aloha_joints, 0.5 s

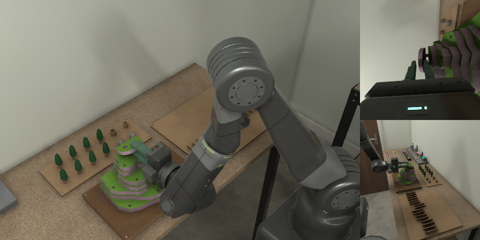R joints -55 44 109 59 -72 68, 498 254 147, 100 0 -6, -6 0 -100, 20. Torso joints 467. Base. Camera -143 697 972, 53 -50 -68, -69 -72 -1
[-0.965, 0.776, 1.909, 1.033, -1.262, 1.180, 0.18, 0.467, 0.000, 0.000, 0.000]

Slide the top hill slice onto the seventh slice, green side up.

[-0.981, 0.783, 1.921, 1.043, -1.277, 1.193, 0.18, 0.467, 0.000, 0.000, 0.000]
